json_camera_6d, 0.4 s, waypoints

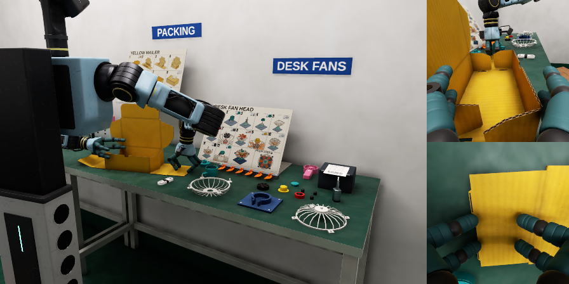R -132 130 1365, -11 96 27, -96 -17 23, 41, tips 19 -29 113, 19 28 113, -19 28 113, -19 -29 113. L -447 29 1407, 96 15 -24, -27 31 -91, 112, tips 19 66 131, 19 -66 131, -19 -67 131, -19 66 131. Base. Camera 455, 0 -97 -24
{"right": {"position": [-0.132, 0.130, 1.365], "rotation": [-0.269, 0.231, -0.935, -0.957, -0.175, 0.232], "gripper": 0.041, "thumb": [0.019, -0.029, 0.113], "index": [0.019, 0.028, 0.113], "middle": [-0.019, 0.028, 0.113], "ring": [-0.019, -0.029, 0.113]}, "left": {"position": [-0.447, 0.029, 1.407], "rotation": [0.064, -0.938, -0.340, -0.273, 0.312, -0.910], "gripper": 0.112, "thumb": [0.019, 0.066, 0.131], "index": [0.019, -0.066, 0.131], "middle": [-0.019, -0.067, 0.131], "ring": [-0.019, 0.066, 0.131]}, "base": [0.000, 0.000, 0.000]}

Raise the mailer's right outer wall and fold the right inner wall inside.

{"right": {"position": [-0.137, 0.127, 1.368], "rotation": [-0.269, 0.230, -0.936, -0.958, -0.168, 0.234], "gripper": 0.041, "thumb": [0.019, -0.029, 0.113], "index": [0.019, 0.029, 0.113], "middle": [-0.019, 0.029, 0.113], "ring": [-0.019, -0.030, 0.113]}, "left": {"position": [-0.448, 0.039, 1.409], "rotation": [0.075, -0.957, -0.280, -0.274, 0.250, -0.929], "gripper": 0.112, "thumb": [0.019, 0.066, 0.132], "index": [0.019, -0.066, 0.130], "middle": [-0.019, -0.059, 0.134], "ring": [-0.019, 0.063, 0.132]}, "base": [0.000, 0.000, 0.000]}
